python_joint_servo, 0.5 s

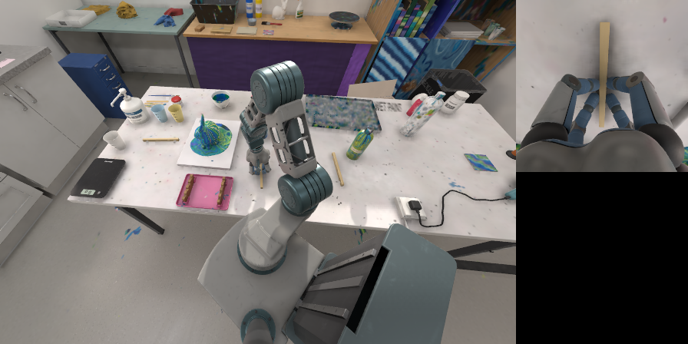R joints 94 -74 32 126 8 25 -21, 312 -303 21, -10 -10 -99, 99 -4 -9, 21, tips 0 -17 158, 22 0 158, 0 22 158, -20 0 158. Torso joints 575. Base. Head -50 56. Camera -14 109 775, 36 -43 -83, -77 -64 0
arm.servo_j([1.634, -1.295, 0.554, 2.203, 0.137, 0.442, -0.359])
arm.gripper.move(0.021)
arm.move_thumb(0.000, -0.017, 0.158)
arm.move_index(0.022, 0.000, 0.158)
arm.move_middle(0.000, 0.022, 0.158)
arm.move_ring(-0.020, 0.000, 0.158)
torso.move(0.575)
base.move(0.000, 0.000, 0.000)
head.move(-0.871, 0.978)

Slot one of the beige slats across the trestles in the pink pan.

arm.servo_j([1.633, -1.295, 0.556, 2.203, 0.138, 0.443, -0.359])
arm.gripper.move(0.002)
arm.move_thumb(0.000, -0.007, 0.153)
arm.move_index(0.007, 0.000, 0.151)
arm.move_middle(0.000, 0.007, 0.151)
arm.move_ring(-0.006, 0.000, 0.151)
